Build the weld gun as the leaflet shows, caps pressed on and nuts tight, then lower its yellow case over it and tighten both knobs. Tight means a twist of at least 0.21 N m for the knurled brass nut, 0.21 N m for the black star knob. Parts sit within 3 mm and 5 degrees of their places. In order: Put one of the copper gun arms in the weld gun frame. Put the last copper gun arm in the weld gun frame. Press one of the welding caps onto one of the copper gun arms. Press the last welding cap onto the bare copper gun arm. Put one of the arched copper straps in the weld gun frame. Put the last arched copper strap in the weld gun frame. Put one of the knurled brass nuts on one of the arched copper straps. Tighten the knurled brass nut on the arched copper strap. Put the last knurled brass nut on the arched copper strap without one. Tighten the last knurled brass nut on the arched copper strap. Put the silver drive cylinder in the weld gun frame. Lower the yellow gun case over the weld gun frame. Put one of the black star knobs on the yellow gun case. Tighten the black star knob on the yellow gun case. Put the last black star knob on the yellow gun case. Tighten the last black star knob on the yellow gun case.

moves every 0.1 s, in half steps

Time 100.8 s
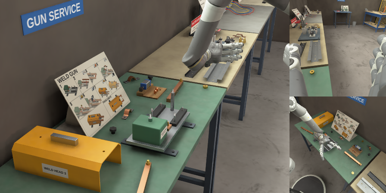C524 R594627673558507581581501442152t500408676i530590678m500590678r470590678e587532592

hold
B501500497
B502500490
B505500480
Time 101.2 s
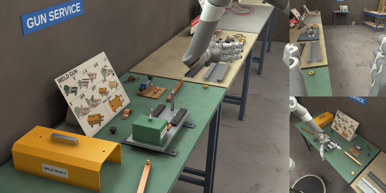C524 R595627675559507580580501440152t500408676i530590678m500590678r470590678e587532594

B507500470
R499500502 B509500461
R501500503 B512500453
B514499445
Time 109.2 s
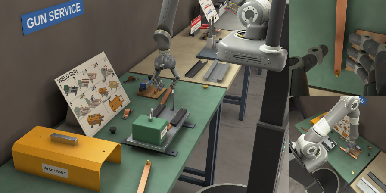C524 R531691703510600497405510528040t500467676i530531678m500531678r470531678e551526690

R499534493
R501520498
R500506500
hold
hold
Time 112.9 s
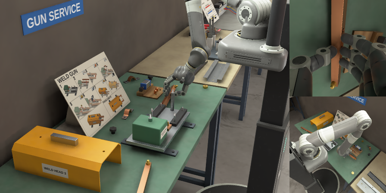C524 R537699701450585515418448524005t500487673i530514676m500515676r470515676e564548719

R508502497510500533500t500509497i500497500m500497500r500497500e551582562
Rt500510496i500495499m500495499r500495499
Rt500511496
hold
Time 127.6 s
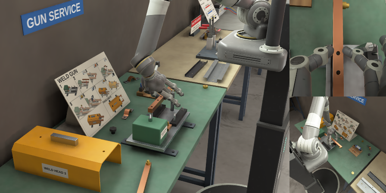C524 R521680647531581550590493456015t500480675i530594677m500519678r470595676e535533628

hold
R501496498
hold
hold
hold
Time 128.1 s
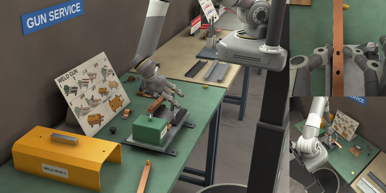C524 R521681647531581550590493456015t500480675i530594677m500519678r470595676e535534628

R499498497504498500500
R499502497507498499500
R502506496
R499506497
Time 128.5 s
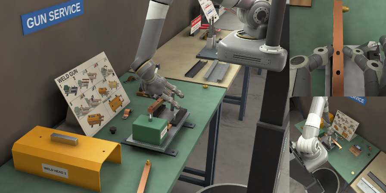C524 R522683647531579553590494457015t500480675i530594677m500519678r470595676e534536626

R499506497
R499510497
R499514497
R499518497e495520487
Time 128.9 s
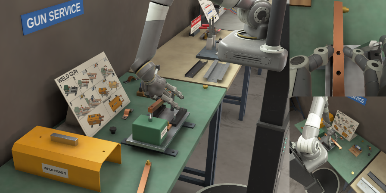C524 R522683647531579553590494456015t500481675i530594677m500519677r470595676e534537626

R499522497
R500524496
hold
R501516498
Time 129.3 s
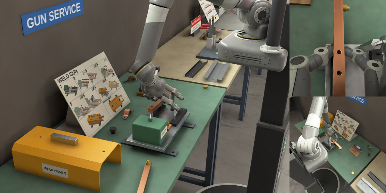C524 R521685647531579553590494456015t500481674i530594677m500520677r470595676e533539624

hold
hold
R501510498
R501504498500500500500
R501498498
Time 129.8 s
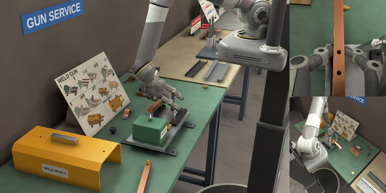C524 R521685647531579553590494456015t500481674i530594677m500520678r470595676e534539624

R501496498
R501496498
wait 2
R502502501t500510497m500484494
Rt500501500m500499500
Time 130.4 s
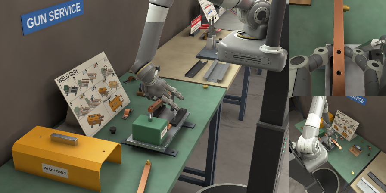C524 R521685647531579553590494456016t500480675i530594677m500520678r470595676e534538624

Rt500498500m500501500
Rt500497500m500502500
Rt500496500m500503500
Rt500495500i500509496m500505500r500508496
Rt500494500i500517491r500517491
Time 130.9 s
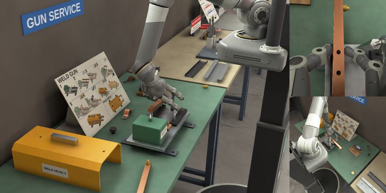C524 R522685647531579553590494456024t500476675i530596676m500524678r470596676e534538624

Ri500517490r500517490
Rt500497501i500515490r500516489
Ri500513490r500513490
Ri500512491r500512491
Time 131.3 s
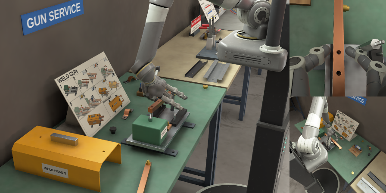C524 R522685647531579553590494456031t500472676i530614666m500527678r470614665e534538624

Ri500509493
Rr500504497
hold
hold
hold
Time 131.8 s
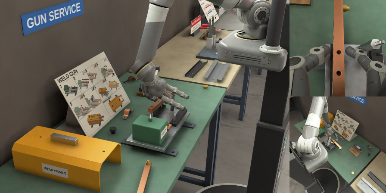C524 R522685647531579553590494456032t500471676i530625657m500527678r470624658e534538624

R497466492
R493434486r500501499
R495422487
R498428495
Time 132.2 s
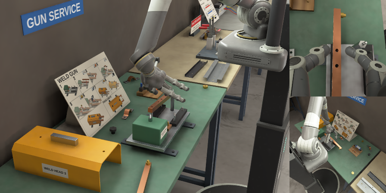C524 R521671645531579553590494457032t500471676i530625657m500527678r470623658e538529625

R500456500
hold
R500500500
hold
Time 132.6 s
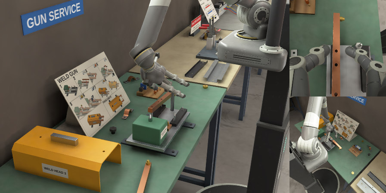C524 R520668645531579553590494456032t500471676i530625657m500527678r470623658e541525626

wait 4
R499500502
hold
hold
hold
Rt500497501i500499501m500503501r500500499
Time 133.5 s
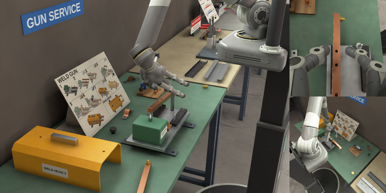C524 R520668645531579553590494456032t500471676i530625657m500527678r470623658e540525626

R500500500t500481505i500491507m500518504r500493505
Rt500458506i500484512m500538505r500485511
Rt500444500i500476516m500555500r500479514
Rt500451495i500476514m500542497r500483509
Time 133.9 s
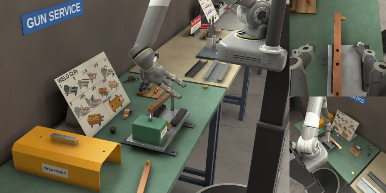C524 R520668645531579553590494456110t500429682i530606671m500563684r470600675e540525626

Rt500472494i500481510m500531496
Rt500486496m500517495
R500500500t500492497i500495502r500503497
Rr500503498
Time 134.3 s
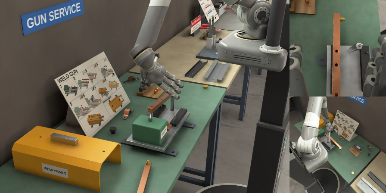C524 R520668645531579553590494456152t500409677i530592678m500588679r470590680e540525626

R499500502497512501500t500506499i500490500m500492499r500492498
R502498505494532504500t500511500i500487500m500488500r500489498
R501498512493552506500t500511500m500489500
R502498516490568507500t500509499i500490499m500489499r500496496
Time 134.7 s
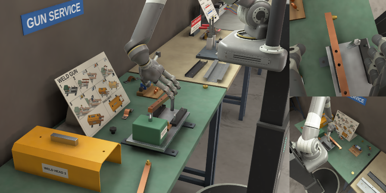C524 R521668646542582540574495433136t500418677i530578678m500577678r470578679e539526632

R502498514489578510500t500508499i500489499m500489499r500493498
R504496515490582513500t500507500i500488500m500489500r500490500
R506496516492582514500t500507500i500488500m500488500r500488500
R506496516494582515500t500507500i500487500m500487500r500488500e518478569
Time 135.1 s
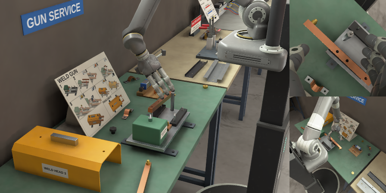C524 R522667649547588506521495402113t500427676i530564678m500563678r470566678e540523649

R507496514496582514500t500508500i500488500m500488500r500489500e524474559
R507496514498582514500t500508499i500488500m500488500r500488500e530470555
R509498515500582515500t500509499i500487500m500488500r500488500
R509496515504584515500t500510500i500488500m500488500r500488500
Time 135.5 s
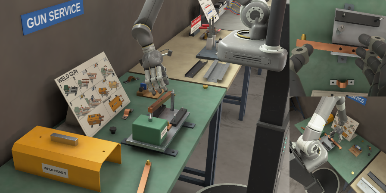C524 R523667651533592480460494408089t500436676i530549678m500548678r470552678e546517661

R510496513507582514500t500511500i500488500m500488500r500488500
R510496511508582512500t500511500i500488500m500488500r500488500
R509496510509582510500t500511500i500488500m500488500r500488500
R506496511511580509500t500511500i500490500m500495500r500488500
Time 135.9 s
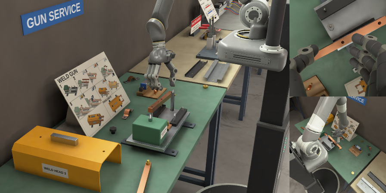C524 R524666653509596474414494450064t500447676i530535678m500535678r470539678e554509666

R500498511514580508500t500512500i500495500m500495500r500495500
R489498510515580506500t500512500i500497500m500497500r500495500
R493498510514578502500t500512500r500496500
R508498506513576499500t500512500e508482453
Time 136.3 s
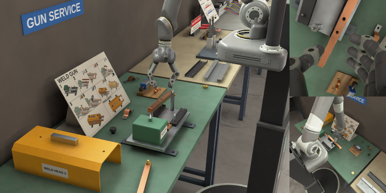C524 R523666656493599484401494508047t500460676i530531678m500531678r470532678e558505662

R519510502513568499500t500504499i500497499m500496499r500496499e499494462
R520532500512552499500t500503500i500499500m500499500r500499500e482516492
R513548501507532499500t500504499i500498500m500498500r500498500e468532523
R504550500503514499500t500510497i500496499m500496499r500495499
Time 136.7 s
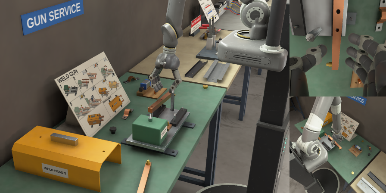C524 R526674657490599494409494542040t500466676i530529678m500529678r470530678e555507660

R500536500t500502500i500500501m500500501r500499500
Rt500500501i500502501m500502501r500502501
R501502498i500503501m500503501r500503501
hold
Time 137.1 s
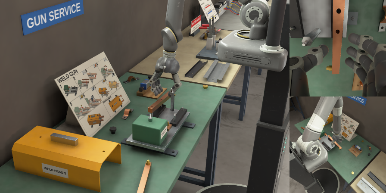C524 R526677656490599494409494542039t500467676i530530678m500530678r470530678e552511664

hold
R501508503
R502518501499500502500
R500522500
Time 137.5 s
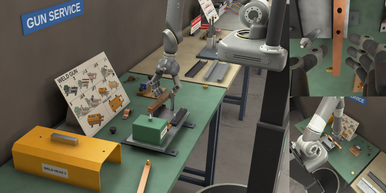C524 R526680656490599494409493542040t500467676i530530678m500530678r470530678e551513668

R499522502
R500518500
R501514498
R500506500
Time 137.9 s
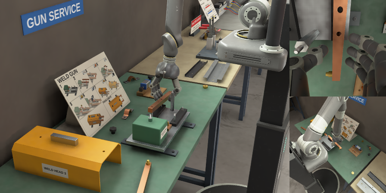C524 R526683656490599494409493542040t500467676i530530678m500530678r470530678e549518673

hold
hold
hold
Rt500505500i500494500m500494500r500494500
hold
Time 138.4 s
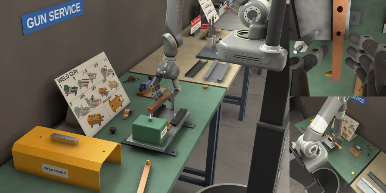C524 R526683657490599494409493542038t500468676i530530678m500530678r470529678e549518673

Rt500505500m500494500r500494500
Rt500505500i500494500m500494500r500494500
Rt500505500i500494500m500494500r500494500
Rt500505500i500494500m500494500r500494500
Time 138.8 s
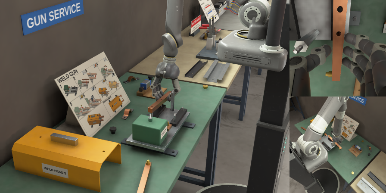C524 R526683657490599494409493542023t500475676i530521678m500521678r470521679e549518673

Rt500505500i500494500m500494500r500494500
Rt500505500i500494500m500494500r500499500
Rt500503499i500498499m500497499r500497499
Rt500511495i500495497m500494497r500493497
Rt500519492i500491496m500490496r500489496
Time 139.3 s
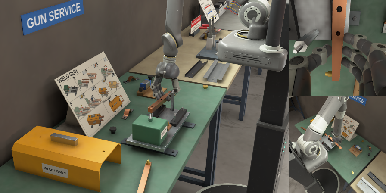C524 R526683657490599494409493542018t500477676i530519679m500518679r470519679e549518673

Rt500521491i500489496m500488495r500488495
Ri500489496r500488496
hold
Ri500489496
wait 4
R503498499
hold
hold
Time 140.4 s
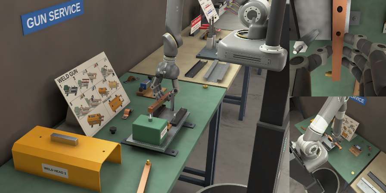C524 R526684657489599494409493542016t500478675i530518678m500518678r470518678e549518673

R503498499503500497500
R500496500504498495500
R500496500507498494500
R500494500508498492500
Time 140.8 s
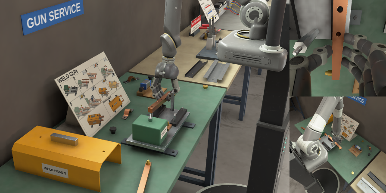C524 R526683657493600497409495541016t500478675i530518678m500518678r470518679e547517664

R500492500508498492500
R498492499509498495500
R498496499
R500502500
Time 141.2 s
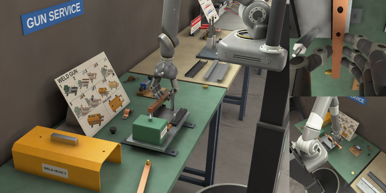C524 R526683657496600501408496540016t500478675i530518678m500518678r470518679e545516651

R500506500
R500506500
R500508500
R500512500
hold
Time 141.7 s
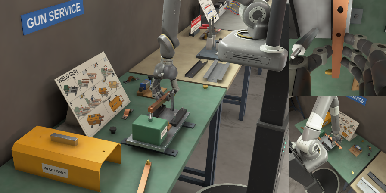C524 R526684657495600501408495540016t500478675i530518677m500518678r470517678e544517651

hold
R500502500503500499500
R503494499505500498500
R503492499505500498500e501496437
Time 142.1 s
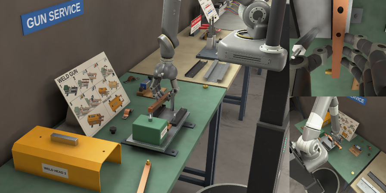C524 R526683656496600502408495540016t500478675i530518678m500518678r470518679e544517648

R501488498508498497500e504498427
R501486498510498498500e507498424
R500486500508498497500
R500488500508498497500
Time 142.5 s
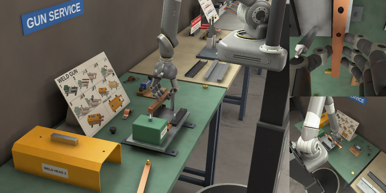C524 R526682656498600507408495539016t500478675i530518678m500518678r470517679e545517635

R500490500507500499500
hold
hold
hold
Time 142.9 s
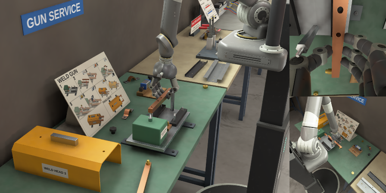C524 R526681656498600510408495539016t500478675i530518678m500518678r470518679e546517630

R501494498503500499500
R501490498505500498500
R499492497i500490497r500488495
hold
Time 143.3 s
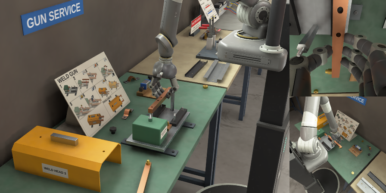C524 R525680656499599512408494539016t500478675i530518678m500518678r470518679e547517625

R501498498
R503498499
R504496500
R501496503
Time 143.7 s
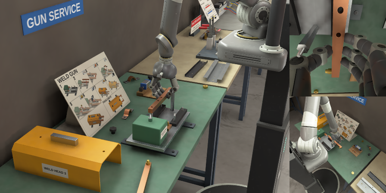C524 R526680656499599512408494539016t500478675i530518678m500518678r470517678e547517625

hold
R500498500
hold
hold
R503496499
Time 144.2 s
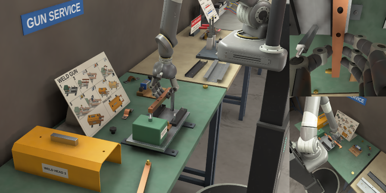C524 R525680656499599511408494539016t500478675i530518678m500518678r470517678e546518625

hold
hold
R502498501
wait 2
R502494501503500499500
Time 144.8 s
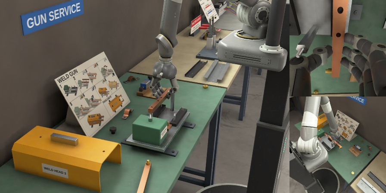C524 R525680656499599511408494539016t500478675i530518678m500518678r470517678e546518626

R501492498
R502492501
R502494501503500499500
R502496501
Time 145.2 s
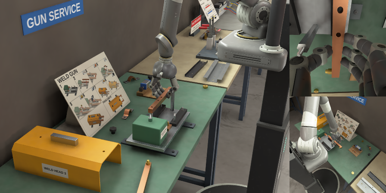C524 R525680656499599512408494539016t500478675i530518678m500518678r470517678e547518623

hold
R500494500
hold
hold
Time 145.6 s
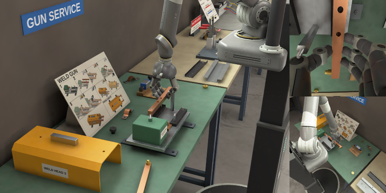C524 R525680656500599513408494539016t500478676i530518678m500518678r470517678e547518622

R502492501
R504492502500502500500
hold
hold
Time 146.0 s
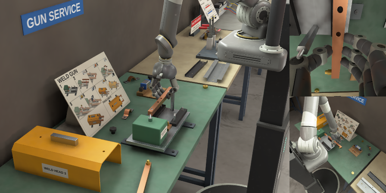C524 R526680656500599513408495539016t500478676i530518678m500518678r470517678e547519622

R502490501
hold
R501490498
hold
R502490501
R502490501500502500500
R504490502
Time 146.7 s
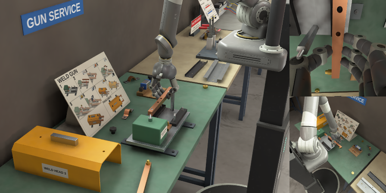C524 R525681656500599513409495540016t500478676i530517678m500517678r470517678e547519621

hold
R502490501
hold
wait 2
R502490501499498502500
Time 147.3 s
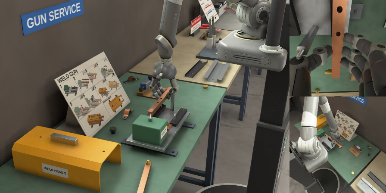C524 R525681656500599513408494540016t500478676i530518678m500517678r470517678e547519621

R500492500
R499496502
R502500501
R503502499
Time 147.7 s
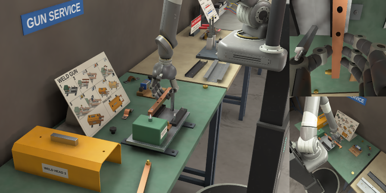C524 R525681656499599513408494539016t500478676i530518678m500517678r470517678e546519624

R502504501498500499500
R500506500
R502508501
R503510499497500501500
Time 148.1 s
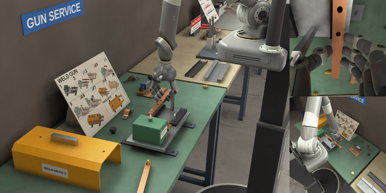C524 R525684656499599512408495539016t500478676i530518678m500517678r470517678e544520627

R502510501497500503500
R502508501497500503500
R502504501497500501500
R503500499497500501500
